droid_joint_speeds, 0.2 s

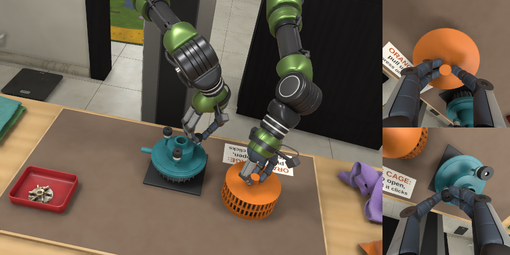R joints -24 16 66 34 -81 91, 480 12 127, 3 -11 -99, 31 -94 12, 12, tips 0 -15 145, 12 13 146, -12 14 146. L joints -4 22 50 37 -53 110, 589 139 93, -2 3 -100, 57 -82 -3, 15, tips 0 17 145, 12 -15 147, -12 -15 146. Torso joints 823. Base. Camera 1149 -154 740, -74 16 -65, 10 99 12

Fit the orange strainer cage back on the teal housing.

[-0.11, -0.24, 0.33, -0.51, 1.09, 2.13, 1.00, 0.000, 0.000, 0.000, 0.000, 0.000, 0.000, 0.000, 0.000, 0.000, 0.00, 0.00, 0.00, 0.00, 0.00, 0.00, 0.99, 0.000, 0.000, 0.000, 0.000, 0.000, 0.000, 0.000, 0.000, 0.000, 0.000, 0.000, 0.000, 0.00]
